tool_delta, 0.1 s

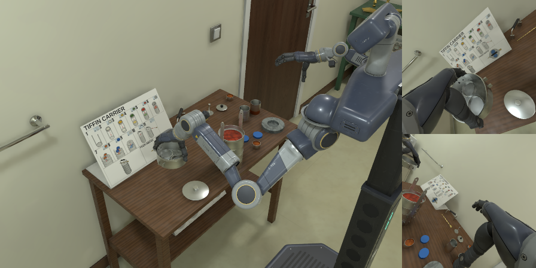R 404 896 1593, -50 86 6, -86 -50 12, 96, tips 15 -28 114, 22 121 114, 4 121 116, -13 122 112, -28 115 94. L -107 991 1152, -1 100 0, 76 1 -65, 96, tips 15 15 121, 22 -111 120, 4 -111 124, -13 -107 122, -28 -104 102. Base. Camera 1255, 0 62 79, 100 0 0

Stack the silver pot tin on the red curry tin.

R500500500500500500500i500500500m500500500r500500500l499503497 L527504456499501503500t497484503i499512504m500512502r501507502l500500500 B500500500
